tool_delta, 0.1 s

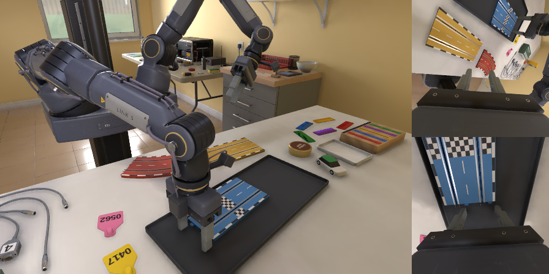R -30 402 371, 0 100 0, 68 0 -73, 65. L 85 239 792, -46 75 -47, -36 -64 -67, 40. Camera 1202, -1 44 90, 100 1 0

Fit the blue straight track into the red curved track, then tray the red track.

R505499503500500500500 L500500500
